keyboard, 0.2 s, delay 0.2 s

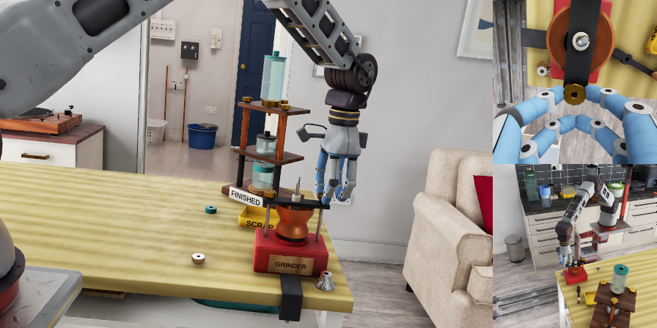R 206 287 871, 1 100 0, -13 0 99, 19, tips 19 -17 147, 18 17 147, -18 6 143, -18 -6 143. Base. Camera 454, 3 26 96, 100 -10 0

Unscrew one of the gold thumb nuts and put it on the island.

> a5 r26 w3 x15
